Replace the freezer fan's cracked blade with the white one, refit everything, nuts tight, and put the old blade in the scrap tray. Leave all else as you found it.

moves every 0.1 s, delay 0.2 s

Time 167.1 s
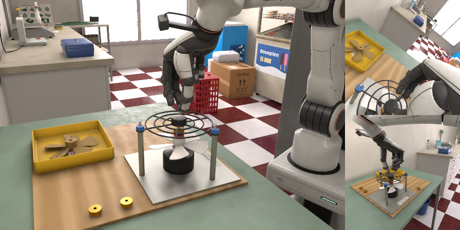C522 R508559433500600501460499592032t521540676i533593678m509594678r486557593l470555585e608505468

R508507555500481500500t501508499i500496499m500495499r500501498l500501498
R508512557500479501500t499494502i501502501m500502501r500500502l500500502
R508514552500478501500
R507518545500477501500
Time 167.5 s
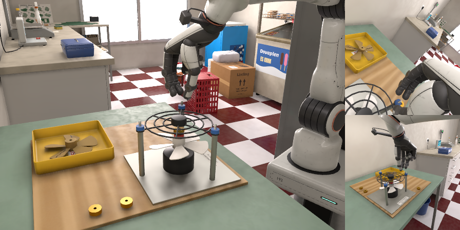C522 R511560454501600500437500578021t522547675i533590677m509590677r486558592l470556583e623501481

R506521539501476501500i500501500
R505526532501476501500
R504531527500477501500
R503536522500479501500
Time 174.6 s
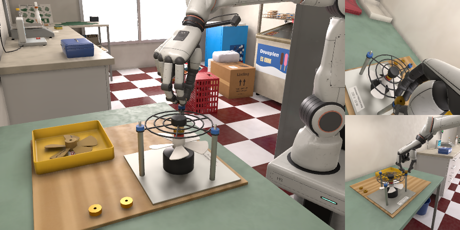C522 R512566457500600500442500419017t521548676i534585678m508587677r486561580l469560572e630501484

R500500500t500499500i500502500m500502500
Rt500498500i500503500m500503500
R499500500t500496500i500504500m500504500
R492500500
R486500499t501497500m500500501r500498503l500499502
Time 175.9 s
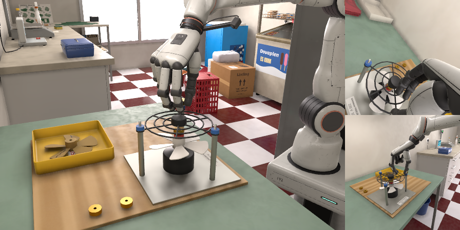C522 R509567447501600500442501419031t525539677i534591677m508591677r486557586l469557579e626501484

R505500527t498497501i499501501r500500502l501499501
R519500521t498494501
R527500505t501491502l500500501
R527500488t504492502
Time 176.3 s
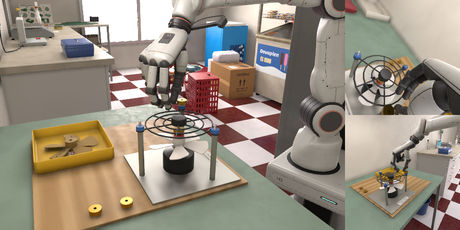C522 R503567454501600500442500418021t519549675i534591678m508591677r486558588l469557579e621501484

R515500475t507496501
R498500471t507502500
R482500479t504506499
R473499493t500509498
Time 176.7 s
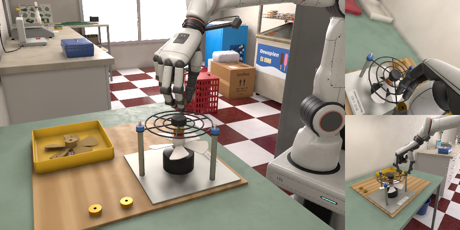C522 R512567452500600500442500419037t519533678i533592678m508591677r486558589l469556580e630501484

R476500511t496509498
R485500525t491506499
R503500529t492499500
R519500523t493494502
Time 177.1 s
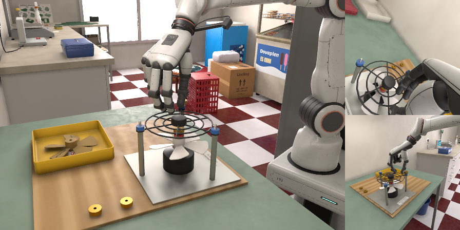C522 R503567448502600500442501419026t528545675i533592678m508591677r486558589l469556580e621501484

R528500506t497490502
R528500488t502490502
R514500475t506495501
R498500470t508501501
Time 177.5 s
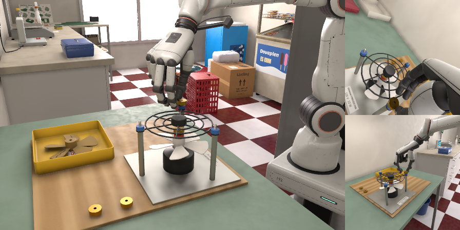C522 R508567457500600499442500419027t514543676i533592678m508591677r486558589l469556580e627501484

R482500479t506507500
R472500492t501512499
R475501511t496511498
R485501526t490507498
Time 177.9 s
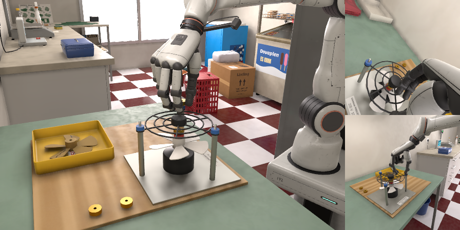C522 R509567447501600500442501419037t526533678i533592678m508591677r486558589l469556580e626501484

R504500528t491500499
R520500522t494495501
R528500506t498492502
R527500492t502491502
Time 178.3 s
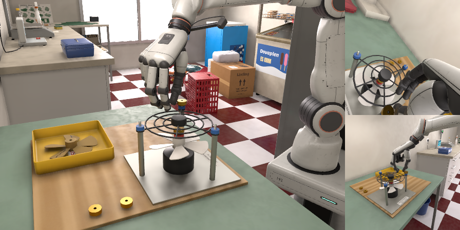C522 R504567455501600500442500419020t518550674i533592678m508591677r486558589l469556580e624501484

R516500495t506495501
R503501506t508500500
R498501509t506501500
Rt502501500r500500502l501499502
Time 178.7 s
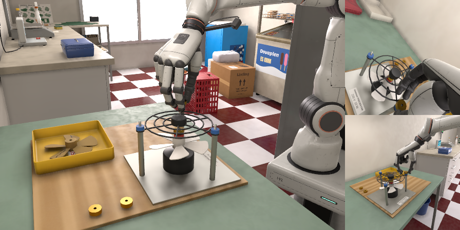C522 R512567455500600500442500419032t517538677i533592678m508591677r486558589l469556580e630501484

Rt500502500r500500503l501500502
Rm500501501l500500502
R500499500500497500500r500500503l500500502
R500499500500484500500
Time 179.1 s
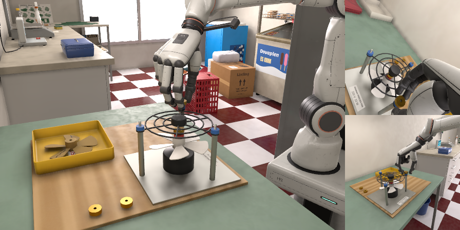C522 R511568457501600500442500419031t522540676i533592678m508591677r486558591l470556582e629501484

R500500501500470500500
R499501501500462500500l501500501
R499500501500461499500t500502500i500496500m500497500
R500500500500474499500t500504500i500494500m500494500
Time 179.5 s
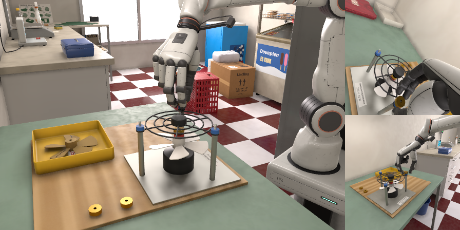C522 R511567457500600500463500407030t521541676i533592678m508593678r486558594l469556584e622501484

R500500500500489499500t500504500i500494499
Rt500504500i500494499m500494499
R501500500500501499500t500504500i500498499m500499499
Rt500506499i499496499m500497499
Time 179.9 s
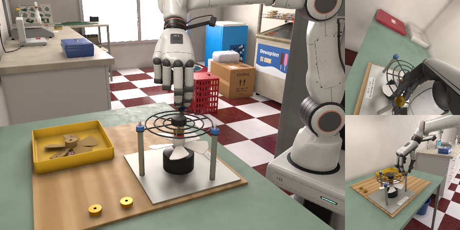C522 R511567458500600500500500400022t521544677i534588678m508588678r486558594l470556585e610503485

R501499501500502499500t502522492i498489496m500489495r500500496l500500497
R501499500500509500500t504536485i497481493m499482492l500500496
R501499500500517500500t505539483i497478492m499480490r500500496l501500496
R501499500500526500500t505540483i496478492m499480491r499500496l501501496
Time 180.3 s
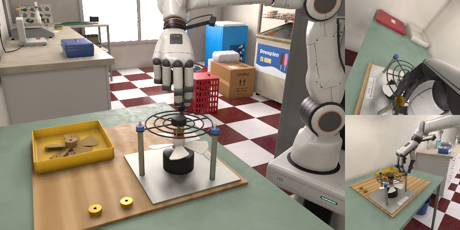C522 R511568458501600500499500400019t521546676i534586678m509586678r486558593l470556584e609503485

R501499500500533501500t505540483r499500496
R502499500500535502500t505539483r500501496l500501497
R502499499500536501500t505537485i496480493m499482492r500501496l500501497
R501499499501534501500t505535486i497481493m499483492r500501496l500501497
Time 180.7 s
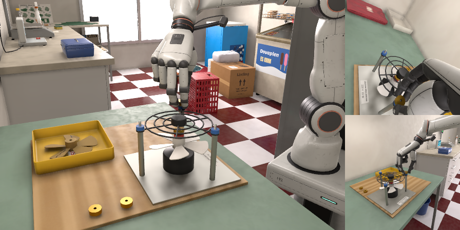C522 R511568458502600500463501407017t521547676i534585678m508585677r486557587l470557579e621501484

R501499499501531502500t504533487m500484493r500501496l500501497
R501499499501529502500t504531488i497483494r500501497l500501497
R501499499501528501500t504530489i496484494m500486494r499501497
R501499499501527501500t504529490i496485495r499502498
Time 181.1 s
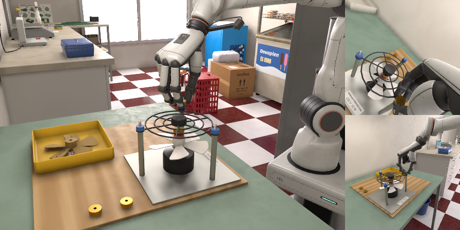C522 R511568457502600500423501436017t521547676i535585678m508585677r486558582l469558575e636501484

R501499499500527501500t504528490m499486494l500501499
R501499499500527501500t504527490i497485495m499487494r500502499
R501499499501526500500
R501499499501527500500t504528490m499486494
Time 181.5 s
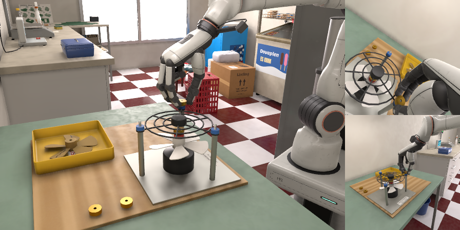C522 R511568457501600499404501473017t521547676i534585678m509585678r486560580l469559572e644502486

R500499499501529500500t504530489i497483494m499485493
R500499499501530500500t504531488m500484493
R500499499501532500500
R500499499501539499500
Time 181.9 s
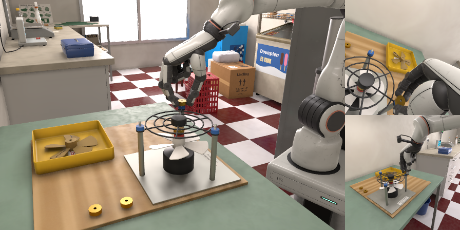C522 R511568457500600499401500514017t521547676i534586678m508585678r486561579l469560572e644502489

R499499499501547499500
R499499499501549499500
R499499500501546499500
R500500500501542498500t508530489i497486495
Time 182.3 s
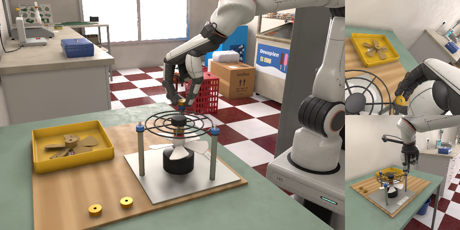C522 R511568457499600499425500566017t520547676i534585678m510586678r486561579l469560572e632501486

R501500500501537498500
R501500501500530498500t510528490i498488496m498482492
R501500501500523499500
R501500501500514499500
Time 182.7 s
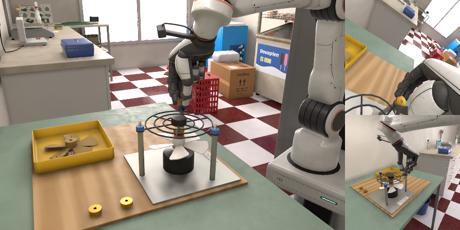C522 R511568457499600500479499598016t517548675i534582677m510587678r486561579l469560572e614502476

Rt512526491i497490496m499484493
hold
hold
Rt506513497i498495499m500492497
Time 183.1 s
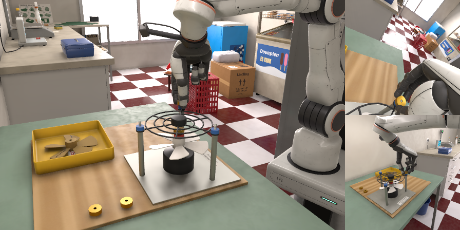C522 R510568457500600501500499600015t517548675i535581677m508586678r486561579l469560572e607504473

Rt499500500i500500501m501500500
Rt500499500i500501500m500501500
R502499501t500501500i500500499m500499500
R502493500t501501499i500500499m500500499
R501486500t501500500i500501500m500501500
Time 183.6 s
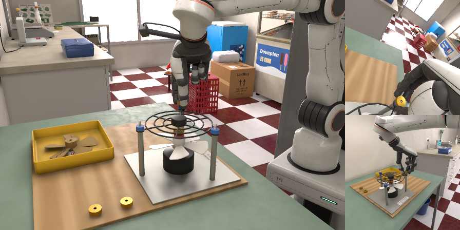C522 R510568457500600501500499600018t516546676i535583678m509588679r486561579l469560572e607504472

R499482496500496500500t502495500i499507500m500506500r500499502l500499502
R495484489500492500500t503494501i499508500m500505500r500498506l500499504
R489488475500487500500i499506500m500503499r500495507l501497507
R482491462500482500500t503499500r500498508l502497508
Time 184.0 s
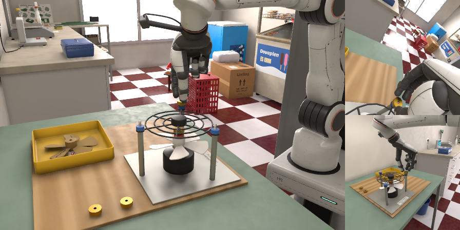C522 R510562455500600500497500600025t518544676i535588678m509591678r486560581l468559573e607504472

R477494453500477500500m500499500l501498506
R475495449500474501500t501500500r500501505l501498504
R474496446499471501500r500500503l500500503
R474496446499469501500r500500503l501500502
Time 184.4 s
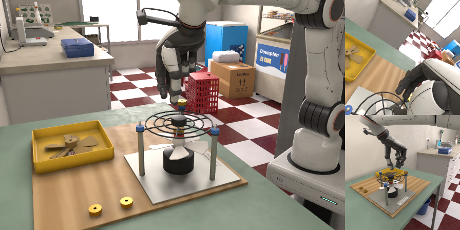C522 R502559439501600501469499595029t521541676i534592678m509592678r486558590l469556582e602506467

R475496447498466501500
R477497450498465501500
R480500458497464502500
R483505464497464502500
